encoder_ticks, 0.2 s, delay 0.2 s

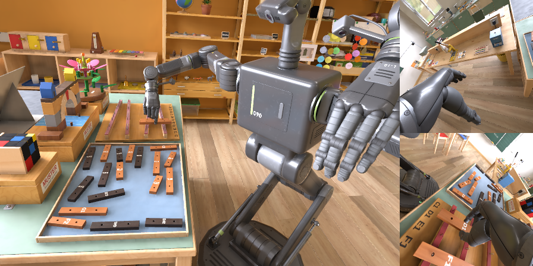R joints 89 120 -100 99 130 -71 -93, 200 -540 78, -1 1 -100, 51 86 0, 11, tips 15 28 124, 15 64 125, 7 44 68, -10 41 60, -21 41 55. L joints 97 65 -37 111 83 -113 38, 414 341 403, 0 0 -100, -100 0 0, 96, tips 15 12 123, 21 -106 124, 4 -106 125, -13 -107 122, -28 -104 102. Torso joints 215. Base. Camera 804 450 586, -60 -67 -44, -76 65 7
3059,3410,905,3180,3530,1244,989,11,15,28,124,15,64,125,7,44,68,-10,41,60,-21,41,55,3156,2784,1627,3316,2987,762,2484,96,15,12,123,21,-106,124,4,-106,125,-13,-107,122,-28,-104,102,215,0,0,2048

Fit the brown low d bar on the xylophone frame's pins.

3059,3406,900,3181,3530,1251,989,0,15,32,123,15,60,124,7,44,68,-10,41,61,-20,40,55,3155,2784,1627,3316,2987,762,2484,96,15,12,123,21,-106,124,4,-106,125,-13,-107,122,-28,-104,102,215,0,0,2048
